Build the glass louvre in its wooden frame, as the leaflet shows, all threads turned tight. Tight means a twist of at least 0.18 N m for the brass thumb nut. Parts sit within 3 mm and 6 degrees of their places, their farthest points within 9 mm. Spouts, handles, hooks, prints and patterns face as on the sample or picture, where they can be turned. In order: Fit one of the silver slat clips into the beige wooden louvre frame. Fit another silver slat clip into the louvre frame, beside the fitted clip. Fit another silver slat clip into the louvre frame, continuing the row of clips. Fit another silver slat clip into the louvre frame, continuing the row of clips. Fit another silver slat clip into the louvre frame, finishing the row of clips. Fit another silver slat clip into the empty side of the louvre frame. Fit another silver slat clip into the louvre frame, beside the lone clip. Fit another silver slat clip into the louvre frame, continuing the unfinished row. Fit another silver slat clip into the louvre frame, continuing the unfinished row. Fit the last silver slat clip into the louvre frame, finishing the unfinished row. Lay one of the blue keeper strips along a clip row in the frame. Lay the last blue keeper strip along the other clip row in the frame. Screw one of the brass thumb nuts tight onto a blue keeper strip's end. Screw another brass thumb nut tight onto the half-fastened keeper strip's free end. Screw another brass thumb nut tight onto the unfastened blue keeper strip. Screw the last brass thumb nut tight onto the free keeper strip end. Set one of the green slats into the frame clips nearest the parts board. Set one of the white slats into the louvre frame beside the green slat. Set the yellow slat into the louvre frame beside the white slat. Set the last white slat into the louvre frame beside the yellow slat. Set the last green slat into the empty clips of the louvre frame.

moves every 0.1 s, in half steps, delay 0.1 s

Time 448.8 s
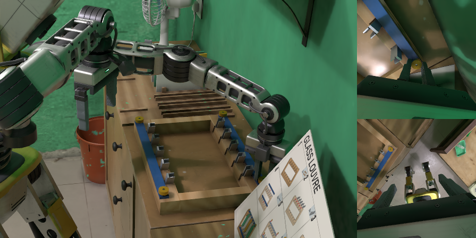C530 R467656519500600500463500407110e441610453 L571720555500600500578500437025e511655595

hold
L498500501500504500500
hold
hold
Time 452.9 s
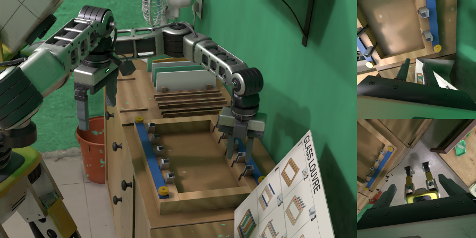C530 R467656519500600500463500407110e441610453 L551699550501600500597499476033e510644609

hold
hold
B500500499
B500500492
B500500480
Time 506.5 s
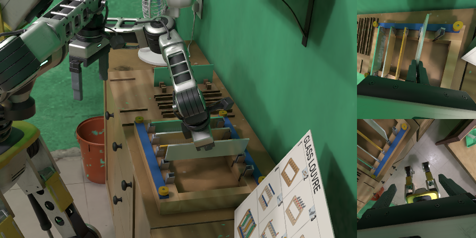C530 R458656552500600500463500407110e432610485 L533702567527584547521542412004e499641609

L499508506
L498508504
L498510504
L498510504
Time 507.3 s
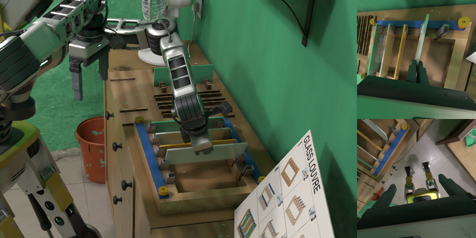C530 R458656552500600500463500407110e432610485 L532707569527584547522542412004e499643611

L498508504
L498508504
L499508506
L499508506
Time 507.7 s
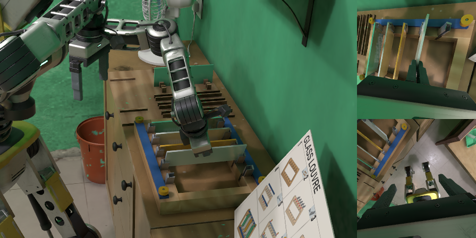C530 R458656552500600500463500407110e432610485 L532709570527584547521542412004e500644611

L498510504
L498510504
L498508504
L499508506
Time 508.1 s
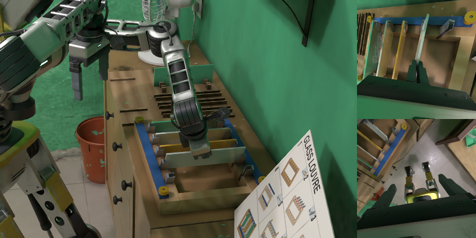C530 R458656552500600500463500407110e432610486 L532711571527584547522542412004e500645612

L498508504
L498508504
L498508504
L499508506
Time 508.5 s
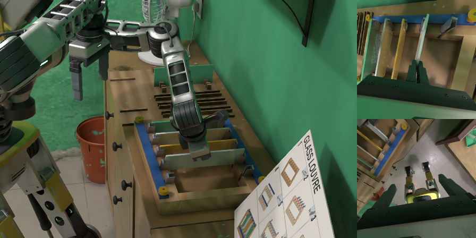C530 R458656552500600500463500407110e432610485 L531713572527584547521542412004e500646613

L499508506
L498506504
L498506504
L499504503
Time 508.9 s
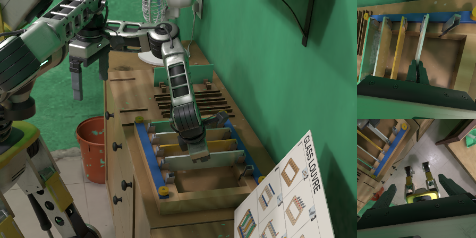C530 R458656552500600500463500407110e432610485 L531715573527584547521542412004e500647614

L499506503
L499504503
L498504504
hold
L499506503
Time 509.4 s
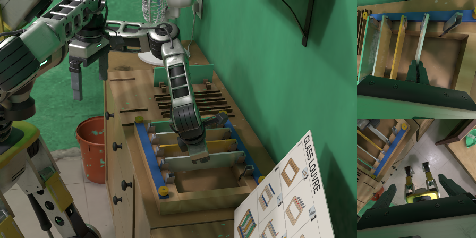C530 R458656552500600500463500407110e432610485 L531716573527584546522542412004e501647614

hold
hold
L499502503
L501500502500500500510
L500498500
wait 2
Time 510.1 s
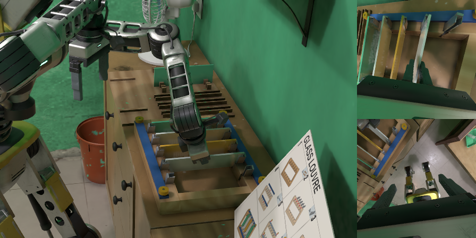C530 R458656552500600500463500407110e432610486 L531716573526584547522542412014e501647614

L502498499
L503486493
L504466488
L503440491499500498500
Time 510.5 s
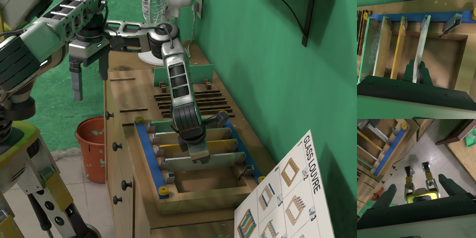C530 R458656552500600500463500407110e432610486 L531715573527584547522542412014e500647614

L504426507498500497500
L501446548495500496500e505456562
L492480589492500496508
L490502610492500496500
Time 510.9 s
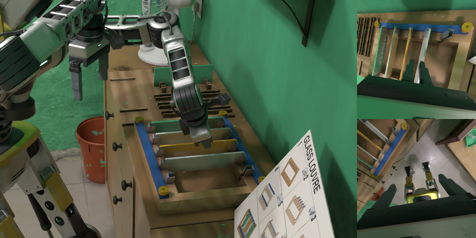C530 R458656552500600500463500407110e432610485 L532702575528585545522540411014e501639619

L488506612492500496500
L487506610492500496500
L487506610492500496500
L488506612492500496500
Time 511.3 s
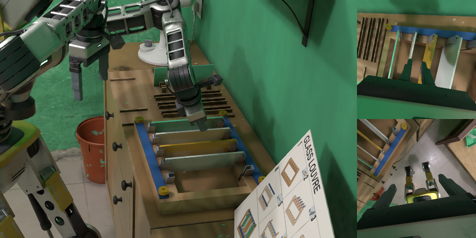C530 R458656552500600500463500407110e432610485 L530703599532586539523533409022e500637646

L490506610492500496500
L488506612492500496500
L488506612493500497500e427518611
L488506612495500496500
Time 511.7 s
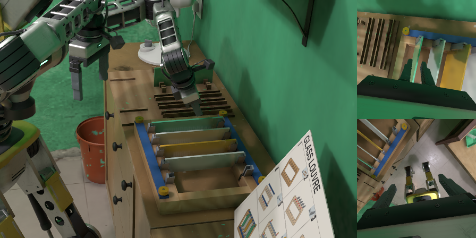C530 R458656552500600500463500407110e432610485 L527704622535587534524526407022e489640671

L488504609494500494500
L488506612492500496500
L488506612492500496500
L488506612492500496500
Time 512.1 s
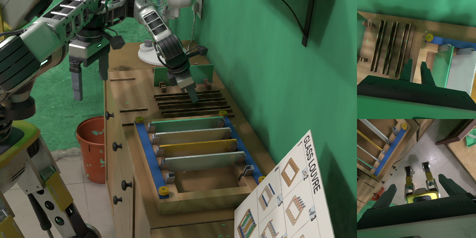C530 R458656552500600500463500407110e433610485 L525705646538588529524520405022e469648693

L488506612492500496500
L488504612492498496500e386560531
L488506612494498494500e396554517
L490506610494500494500e408546506
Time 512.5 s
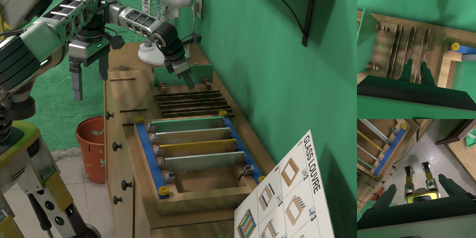C530 R458656552500600500463500407110e432610485 L522706669541588523525514404022e444660703

L488504612492502496500e418536500
L487504610491500494500e432528495
L488506609493500493500e445522493
L488506609494500494500e459518493
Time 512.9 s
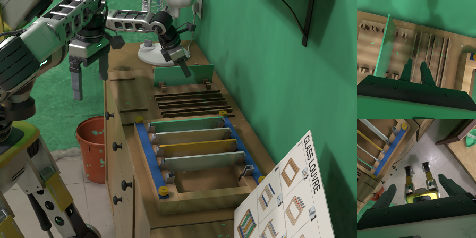C530 R458656552500600500463500407110e432610485 L519707693545588518525507404022e426668703

L488504602492500496500e474516493
L492502578495500496500
L496502551
L497502528499500498500
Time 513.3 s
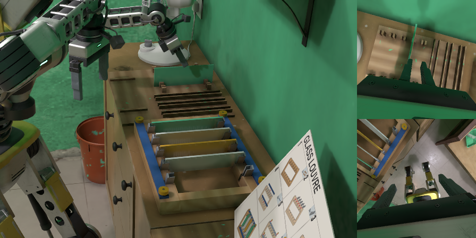C530 R458655552500600500463500407110e432610485 L517708714548587513526501403022e420671702

L499500513
L499500506
hold
hold
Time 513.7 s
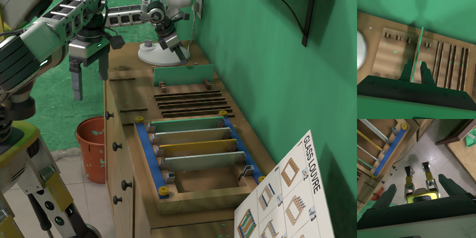C530 R458656552500600500463500407110e432610485 L517708718548587513525500403022e419671702

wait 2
L500516500
L500534500
L500542500e498510497
L500538500e501510497
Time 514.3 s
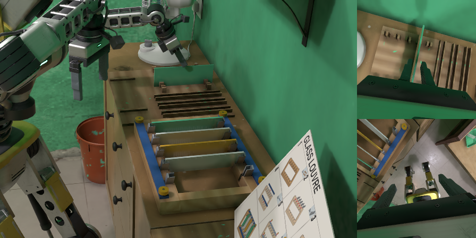C530 R458656552500600500463500407110e432610485 L517712718548587513526500403022e419671702

L500526500e501508497
L500514500
hold
L500502500
